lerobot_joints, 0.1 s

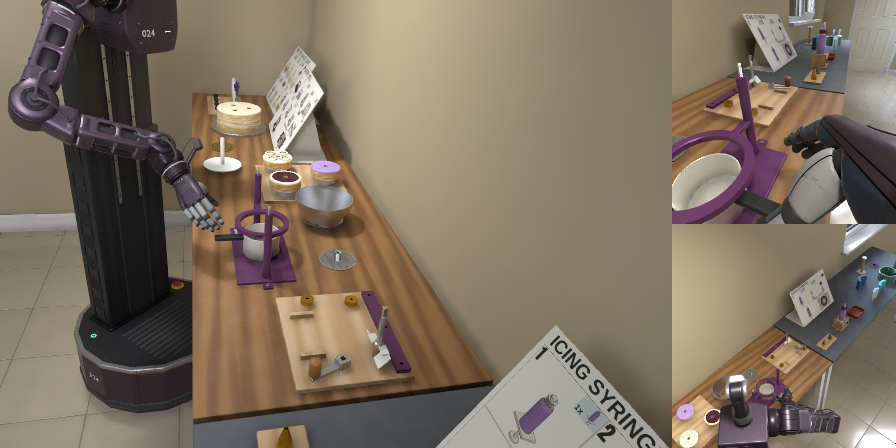R joints 19 46 -66 104 -19 -53 140, 463 -151 125, 43 49 -76, 75 -67 0, 81, tips 13 -10 103, 18 88 105, 3 90 105, -10 90 102, -23 85 87. Torso joints 841. Base. Camera 1212 -935 707, -42 77 -48, 85 52 10
{"j1.pos": 19.3, "j2.pos": 46.1, "j3.pos": -65.6, "j4.pos": 103.9, "j5.pos": -18.7, "j6.pos": -52.9, "j7.pos": 139.9, "grip.pos": 100, "thumb_x.pos": 13.0, "thumb_y.pos": -10.2, "thumb_z.pos": 102.9, "index_x.pos": 17.6, "index_y.pos": 88.2, "index_z.pos": 104.5, "middle_x.pos": 3.3, "middle_y.pos": 89.6, "middle_z.pos": 105.2, "ring_x.pos": -10.3, "ring_y.pos": 89.5, "ring_z.pos": 101.8, "little_x.pos": -23.0, "little_y.pos": 85.5, "little_z.pos": 86.6, "t1.pos": 840.9, "forward.pos": 0.0, "left.pos": 0.0, "turn_left.pos": 0.0}

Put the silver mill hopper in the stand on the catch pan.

{"j1.pos": 20.2, "j2.pos": 46.9, "j3.pos": -66.0, "j4.pos": 106.8, "j5.pos": -18.6, "j6.pos": -54.6, "j7.pos": 137.1, "grip.pos": 95, "thumb_x.pos": 13.0, "thumb_y.pos": -1.2, "thumb_z.pos": 104.9, "index_x.pos": 17.6, "index_y.pos": 83.2, "index_z.pos": 105.5, "middle_x.pos": 3.3, "middle_y.pos": 83.6, "middle_z.pos": 105.2, "ring_x.pos": -10.3, "ring_y.pos": 82.5, "ring_z.pos": 101.8, "little_x.pos": -23.0, "little_y.pos": 73.4, "little_z.pos": 91.6, "t1.pos": 841.0, "forward.pos": 0.0, "left.pos": 0.3, "turn_left.pos": 0.0}
